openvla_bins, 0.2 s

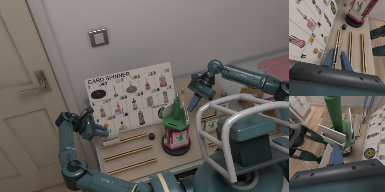R 201 55 1273, -47 86 19, -69 -50 52, 0. L -184 167 1349, 72 30 63, 29 69 -66, 25. Base. Camera 1202, -6 -69 -73

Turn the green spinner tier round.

116 120 137 127 114 111 1 128 128 128 128 128 128 58 128 128 128
